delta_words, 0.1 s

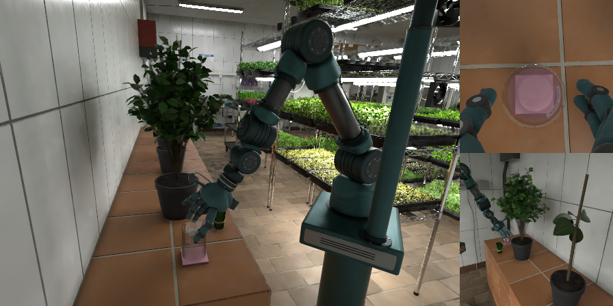R -87 414 669, -56 82 -14, -25 0 97, 95, tips 0 -58 144, 35 101 131, 12 55 147, -12 55 146, -35 100 132. Camera 522, 1 27 96, 100 -4 0

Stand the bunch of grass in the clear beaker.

R right 5 up 36 away 10 cw 1 tipright 1 close 17t500510500i500502498m500489500r500490500l500503497
